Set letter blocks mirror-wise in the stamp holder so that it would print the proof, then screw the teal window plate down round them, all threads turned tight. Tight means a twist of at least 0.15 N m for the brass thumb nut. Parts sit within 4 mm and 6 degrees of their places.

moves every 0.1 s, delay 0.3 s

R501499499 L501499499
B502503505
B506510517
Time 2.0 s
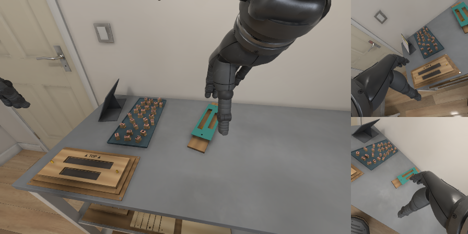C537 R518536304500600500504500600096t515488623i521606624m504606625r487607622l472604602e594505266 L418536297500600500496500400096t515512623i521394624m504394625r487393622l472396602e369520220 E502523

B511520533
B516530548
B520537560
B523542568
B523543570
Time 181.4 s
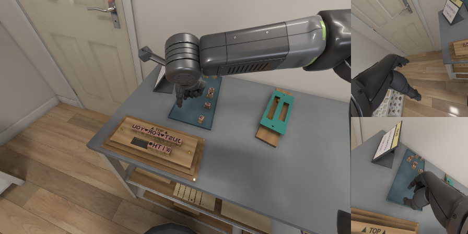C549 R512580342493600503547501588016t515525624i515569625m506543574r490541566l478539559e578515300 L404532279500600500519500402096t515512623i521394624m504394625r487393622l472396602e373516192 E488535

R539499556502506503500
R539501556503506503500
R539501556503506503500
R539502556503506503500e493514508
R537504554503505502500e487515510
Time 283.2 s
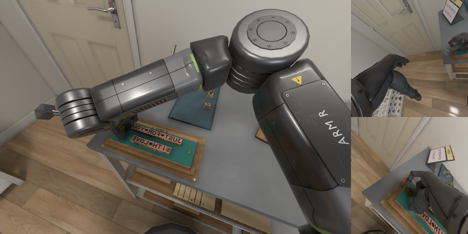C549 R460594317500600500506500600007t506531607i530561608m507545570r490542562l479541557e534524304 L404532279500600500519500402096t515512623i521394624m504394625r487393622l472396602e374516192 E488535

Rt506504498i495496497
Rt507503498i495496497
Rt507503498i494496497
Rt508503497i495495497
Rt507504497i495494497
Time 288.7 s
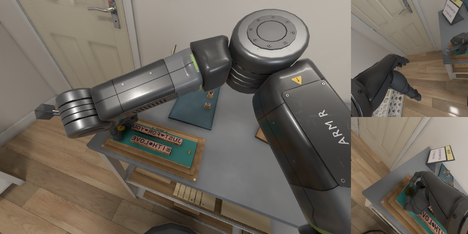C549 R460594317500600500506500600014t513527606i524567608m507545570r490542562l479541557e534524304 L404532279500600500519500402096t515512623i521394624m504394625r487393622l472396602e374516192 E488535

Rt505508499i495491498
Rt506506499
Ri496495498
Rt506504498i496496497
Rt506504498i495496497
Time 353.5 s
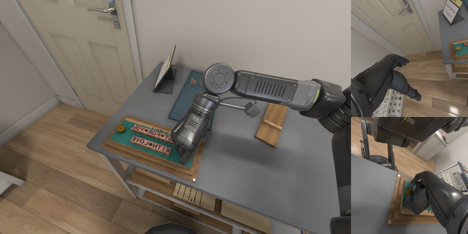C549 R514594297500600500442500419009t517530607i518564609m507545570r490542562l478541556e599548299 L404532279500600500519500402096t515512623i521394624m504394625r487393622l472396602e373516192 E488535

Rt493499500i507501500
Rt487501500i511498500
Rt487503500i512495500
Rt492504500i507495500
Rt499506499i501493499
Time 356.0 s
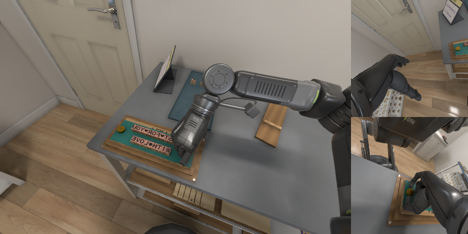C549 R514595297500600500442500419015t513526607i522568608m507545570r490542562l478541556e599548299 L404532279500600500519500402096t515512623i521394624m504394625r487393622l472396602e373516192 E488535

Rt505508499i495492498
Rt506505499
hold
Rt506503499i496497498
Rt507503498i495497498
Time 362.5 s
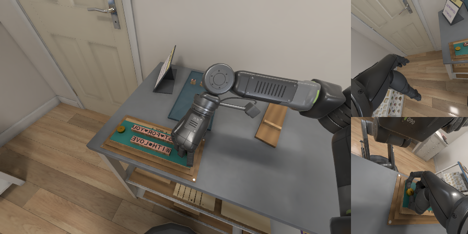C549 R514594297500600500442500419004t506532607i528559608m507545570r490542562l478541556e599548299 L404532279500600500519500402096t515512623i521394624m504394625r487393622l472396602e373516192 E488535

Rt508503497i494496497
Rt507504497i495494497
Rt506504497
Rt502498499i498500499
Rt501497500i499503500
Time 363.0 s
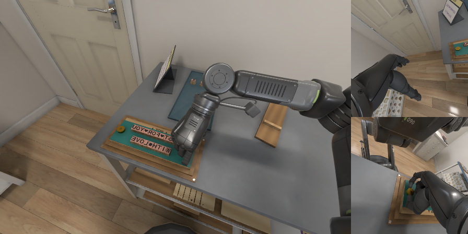C549 R514594297500600500442500419008t513531608i523564609m507545570r490542562l478541556e599548299 L404532279500600500519500402096t515512623i521394624m504394625r487393622l472396602e373516192 E488535

Rt501496500i499505500
Rt498497500i501503500
Rt493499500i507501500
Rt487501500i512497500
Rt486503500i512495500
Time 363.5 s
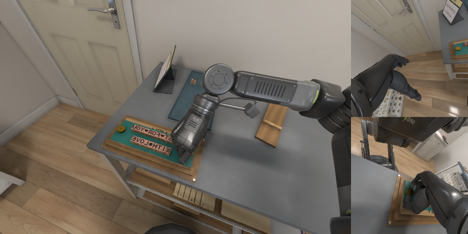C549 R514595297500600500442500419013t519527607i517567608m507545570r490542562l478541556e599548299 L404532279500600500519500402096t515512623i521394624m504394625r487393622l472396602e373516192 E488535

Rt491504500i506495500
Rt499506499i500494499
Rt504508499i496492498
Rt506508498i496492497
Rt506505499i497496498
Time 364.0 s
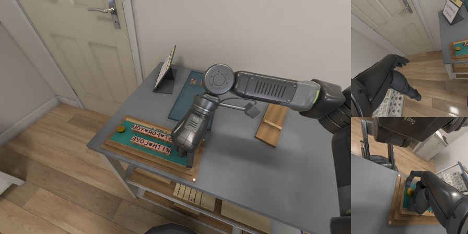C549 R514595297500600500442500419011t503529607i531564608m507545570r490542562l478541556e599548299 L404532279500600500519500402096t515512623i521394624m504394625r487393622l472396602e373516192 E488535

hold
Rt507503498i496497498
Rt507503498i495497498
Rt508503498i494497498
Rt509503497i494496497
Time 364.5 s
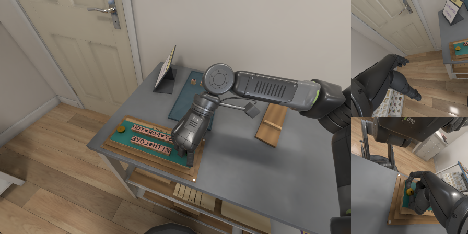C549 R514595297500600500442500419004t506533607i528559608m507545570r490542562l478541556e599548299 L404532279500600500519500402096t515512623i521394624m504394625r487393622l472396602e373516192 E488535

Rt508503497i494495497
Rt507504497
hold
Rt502497500i500501500
Rt501496500i499504500
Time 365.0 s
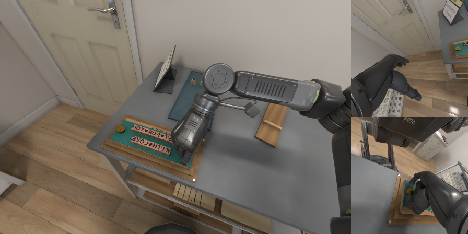C549 R514595297500600500442500419008t516531607i520564609m507545570r490542562l478541556e599548299 L404532279500600500519500402096t515512623i521394624m504394625r487393622l472396602e373516192 E488535

Rt500496500i500504500
Rt495498500i504503500
Rt489500500i510499500
Rt486503500i513496500
Rt489504500i509495500
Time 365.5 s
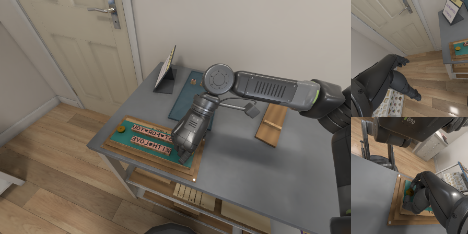C549 R514595297500600500442500419014t519527607i517567608m507545570r490542562l478541556e599548299 L404532279500600500519500402096t515512623i521394624m504394625r487393622l472396602e373516192 E488535

Rt496505499i503494499
Rt502507499i497493498
Rt505508498i495492497
Rt506506499i496494498
Ri497496499
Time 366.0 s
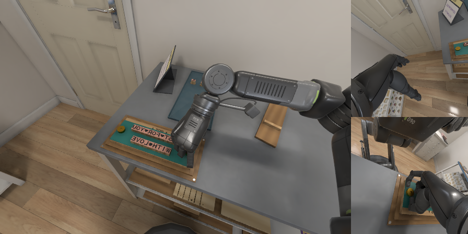C549 R514595297500600500442500419009t503530607i531563608m507545570r490542562l478541556e599548299 L404532279500600500519500402096t515512623i521394624m504394625r487393622l472396602e373516192 E488535

Rt507503499i497497499
Rt507503498i495497498
Rt508503498i494497498
Rt508503497i494497497
Rt508503497i495495497
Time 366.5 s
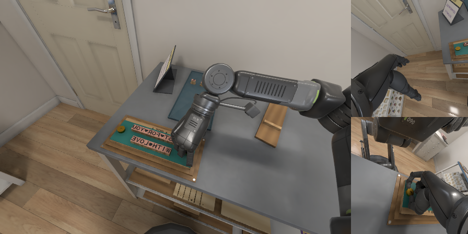C549 R514594297500600500442500419004t507533607i527560608m507545570r490542562l478541556e599548299 L404532279500600500519500402096t515512623i521394624m504394625r487393622l472396602e373516192 E488535

Rt507503497i496494497
Rt506504497
Rt503497500i499500500
Rt502496500i499503500
Rt501496500i499505500
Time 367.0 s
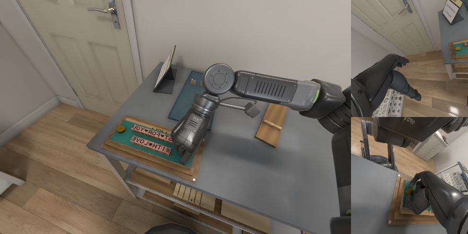C549 R514594297500600500442500419009t516531607i519564608m507545570r490542562l478541556e599548299 L404532279500600500519500402096t515512623i521394624m504394625r487393622l472396602e373516192 E488535

Rt497498500i502503500
Rt491500500i508500500
Rt487502500i513497500
Rt487503500i511495500
Rt493505499i505495499
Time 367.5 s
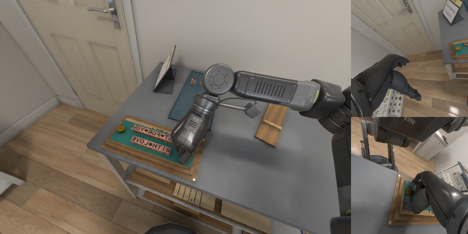C549 R514595297500600500442500419015t518526607i517568608m507545570r490542562l478541556e599548299 L404532279500600500519500402096t515512623i521394624m504394625r487393622l472396602e373516192 E488535

Rt500507499i499493499
Rt505508499i496492498
Rt507506499i496493498
hold
Rt506503499i496497498
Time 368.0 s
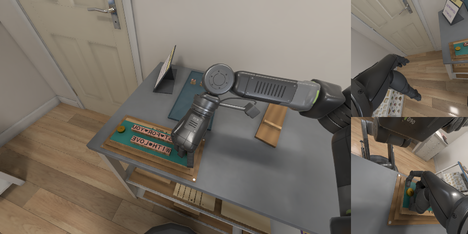C549 R514595297500600500442500419008t503530607i531563608m507545570r490542562l478541556e599548299 L404532279500600500519500402096t515512623i521394624m504394625r487393622l472396602e373516192 E488535

Rt506503498i495497498
Rt508503498i495497498
Rt508503497i494497497
Rt509503497i495496497
Rt508503497i495495497
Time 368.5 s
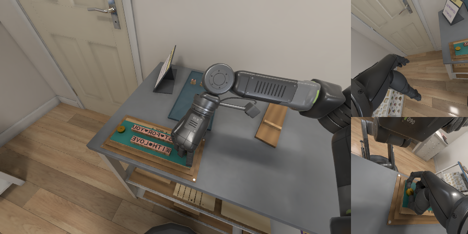C549 R514594297500600500442500419005t508533607i527561608m507545570r490542562l478541556e599548299 L404532279500600500519500402096t515512623i521394624m504394625r487393622l472396602e373516192 E488535

Rt506503497
Rt504497500i498499500
Rt503497500i499502500
Rt502496500i499504500
Rt499497499i500504499
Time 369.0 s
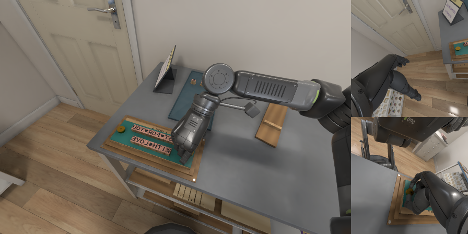C549 R514594297500600500442500419009t516531607i518564608m507545570r490542562l478541556e599548299 L404532279500600500519500402096t515512623i521394624m504394625r487393622l472396602e373516192 E488535

Rt493498500i505502500
Rt488501500i511498500
Rt486503500i513495500
Rt491504500i508494500
Rt497506500i501494499
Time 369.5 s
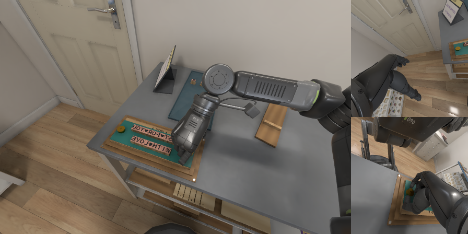C549 R514595297500600500442500419015t518526606i518568608m507545570r490542562l478541556e599548299 L404532279500600500519500402096t515512623i521394624m504394625r487393622l472396602e373516192 E488535

Rt503508499i497493498
Rt505508499i495492498
Rt506505499i497495499
Ri497497499
Rt507503498i496497498
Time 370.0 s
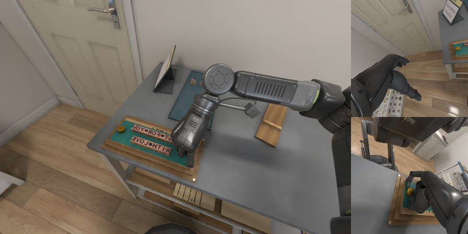C549 R514595297500600500442500419005t505532607i529560607m507545570r490542562l478541556e599548299 L404532279500600500519500402096t515512623i521394624m504394625r487393622l472396602e373516192 E488535

Rt507503498i495498498
Rt508503497i494497497
Rt508503497i494496497
Rt508503497i495495497
Rt507503497i497494497
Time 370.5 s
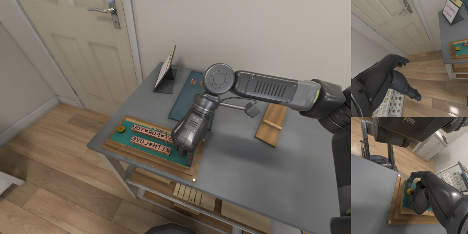C549 R514594297500600500442500419005t508532608i526561609m507545570r490542562l478541556e599548299 L404532279500600500519500402096t515512623i521394624m504394625r487393622l472396602e373516192 E488535

hold
Rt503497500i499501500
Rt502496500i499504500
Rt501496500
Rt496498500i503503500
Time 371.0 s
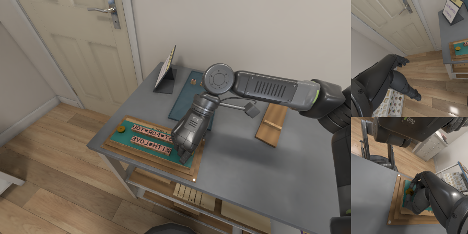C549 R514595297500600500442500419009t517530607i518564608m507545570r490542562l478541556e599548299 L404532279500600500519500402096t515512623i521394624m504394625r487393622l472396602e373516192 E488535

Rt490500500i509500500
Rt486502500i512496500
Rt488503500i510495500
Rt495505499i504494499
Rt502507499i499493498
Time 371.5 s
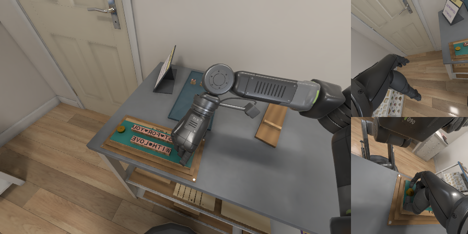C549 R514595297500600500442500419015t514526607i521568609m507545570r490542562l478541556e599548299 L404532279500600500519500402096t515512623i521394624m504394625r487393622l472396602e373516192 E488535

Rt505509499i496492498
Rt506506499i496494498
hold
Rt506503498i496497498
Rt507503498i495497498
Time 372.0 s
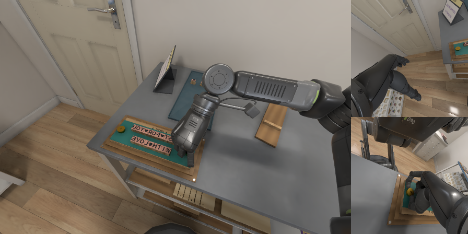C549 R514595297500600500442500419004t505533607i529559607m507545570r490542562l478541556e599548299 L404532279500600500519500402096t515512623i521394624m504394625r487393622l472396602e373516192 E488535

Rt508503498i494498498
Rt508503498i494497498
Rt508503497i494495497
Rt507503497
Rt506504497
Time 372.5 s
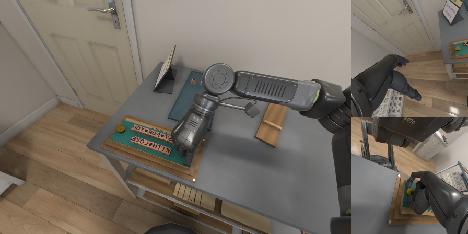C549 R514594297500600500442500419006t510532608i525562608m507545570r490542562l478541556e599548299 L404532279500600500519500402096t515512623i521394624m504394625r487393622l472396602e373516192 E488535

Rt503498499i498500499
R501500499t503497500i499503500
Rt502496500i499505500
Rt498497500i501503500
Rt492499500i507501500
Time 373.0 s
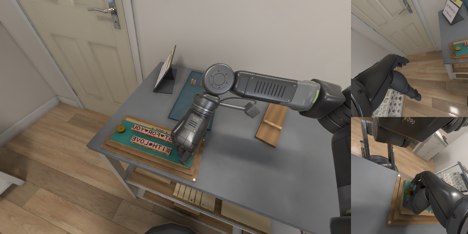C549 R514595297500600500442500419009t517530607i518564608m507545570r490542562l478541556e599548299 L404532279500600500519500402096t515512623i521394624m504394625r487393622l472396602e373516192 E488535

Rt487501500i512497500
Rt487503500i512495500
Rt492504500i506494500
Rt499506499i500494499
Rt504508499i496492498
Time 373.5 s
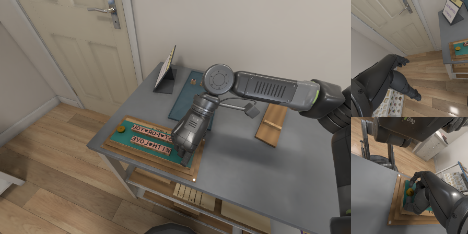C549 R514595297500600500442500419015t511526607i524568608m507545570r490542562l478541556e599548299 L404532279500600500519500402096t515512623i521394624m504394625r487393622l472396602e373516192 E488535

Rt506508499i496492498
Rt505505499i497496498
Rt506504498i497497498
Rt506503498i495497498
Rt508503498i495497498
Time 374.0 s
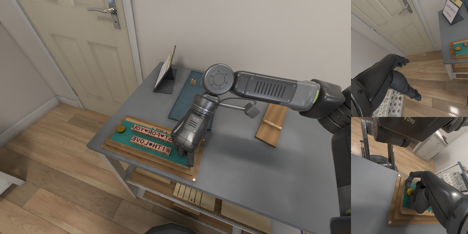C549 R514595297500600500442500419004t506533607i529559608m507545570r490542562l478541556e599548299 L404532279500600500519500402096t515512623i521394624m504394625r487393622l472396602e373516192 E488535

Rt508503498i494497498
Rt508503497i494496497
Rt508503497i495495497
Rt507503497i497494497
hold
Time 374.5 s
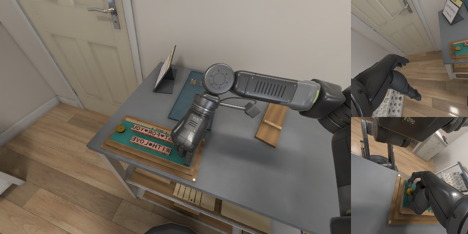C549 R514594297500600500442500419006t511532608i524563609m507545570r490542562l478541556e599548299 L404532279500600500519500402096t515512623i521394624m504394625r487393622l472396602e373516192 E488535

Rt503497499i499501499
Rt502496500i499504500
Rt500496500
Rt495498500i504502500
Rt489500500i510499500
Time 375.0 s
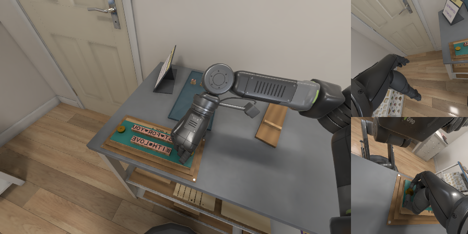C549 R514595297500600500442500419010t518530607i518564608m507545570r490542562l478541556e599548299 L404532279500600500519500402096t515512623i521394624m504394625r487393622l472396602e373516192 E488535

Rt486502500i513496500
Rt489504500i509495500
Rt496505500i503494499
Rt502508499i497493498
Rt505508499i495492498
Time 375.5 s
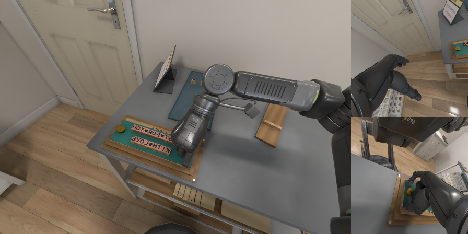C549 R514595297500600500442500419014t509527607i527566608m507545570r490542562l478541556e599548299 L404532279500600500519500402096t515512623i521394624m504394625r487393622l472396602e373516192 E488535

Rt506505499
Ri497497499
Rt506503498i496497498
Rt507503498i495498498
Rt508503498i495497498
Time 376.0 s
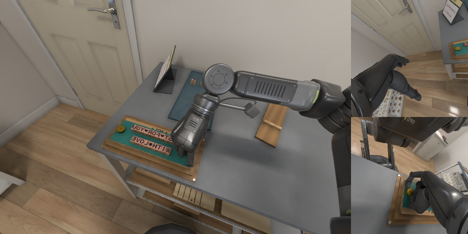C549 R514595297500600500442500419003t505533607i528559608m507545570r490542562l478541556e599548299 L404532279500600500519500402096t515512623i521394624m504394625r487393622l472396602e373516192 E488535

Rt509503497i495496497
Rt508503497i495495497
Rt507503497i495494497
Rt506504497
Rt503497500i498500500
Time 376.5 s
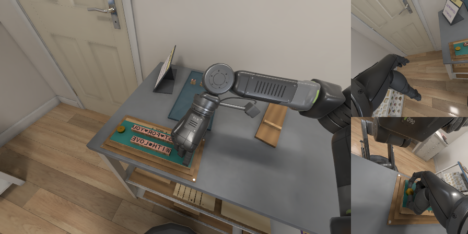C549 R514594297500600500442500419007t512532608i523563609m507545570r490542562l478541556e599548299 L404532279500600500519500402096t515512623i521394624m504394625r487393622l472396602e373516192 E488535

Rt502496500i500503500
Rt501496500i499504500
Rt497498500i502503500
Rt491500500i508501500
Rt487502500i513497500
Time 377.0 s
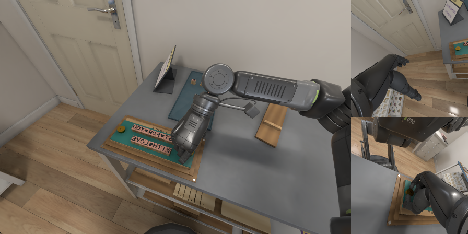C549 R514595297500600500442500419012t518528607i517565609m507545570r490542562l478541556e599548299 L404532279500600500519500402096t515512623i521394624m504394625r487393622l472396602e373516192 E488535

Rt487503500i511495500
Rt493504499i505494499
Rt500506499i499493498
Rt505508499i496492498
Rt506507499i496494498
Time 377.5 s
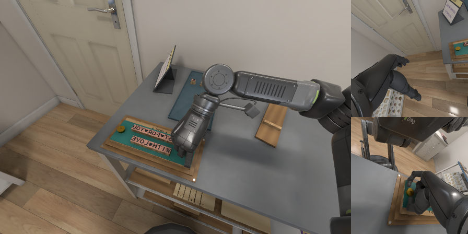C549 R514595297500600500442500419012t506528607i529565609m507545570r490542562l478541556e599548299 L404532279500600500519500402096t515512623i521394624m504394625r487393622l472396602e373516192 E488535

hold
Rt506504498i497497498
Rt507503498i496497498
Rt508503498i495498498
Rt509502498i494497498
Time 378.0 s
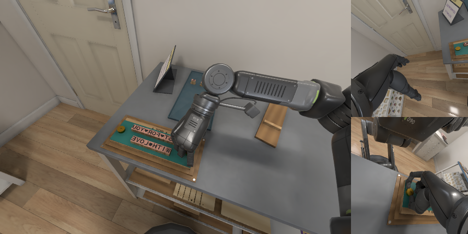C549 R514595297500600500442500419003t506533607i528559608m507545570r490542562l478541556e599548299 L404532279500600500519500402096t515512623i521394624m504394625r487393622l472396602e373516192 E488535

Rt509502497i494496497
Rt508503497i494495497
Rt506503497
Rt504497500i498499500
Rt502497500i499502500
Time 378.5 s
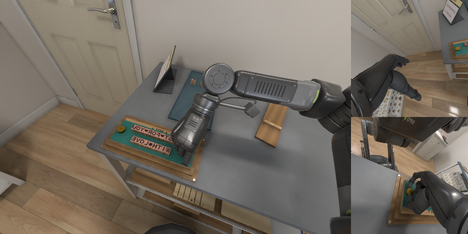C549 R514594297500600500442500419007t512532607i523564609m507545570r490542562l478541556e599548299 L404532279500600500519500402096t515512623i521394624m504394625r487393622l472396602e373516192 E488535

Rt502496500i500504500
Rt499497500
R501500500t494498500i506502500
Rt488501500i511498500
Rt486503500i513495500
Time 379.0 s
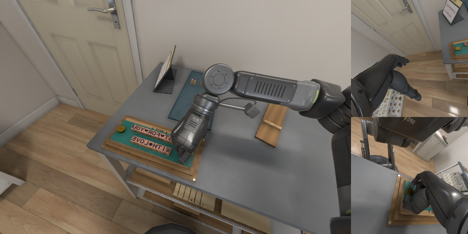C549 R514595297500600500442500419012t518528607i517566609m507545570r490542562l478541556e599548299 L404532279500600500519500402096t515512623i521394624m504394625r487393622l472396602e373516192 E488535

Rt490504499i507494499
Rt497506499i501494499
Rt504508499i497493498
Rt506508499i496492498
Rt506505499i497495498
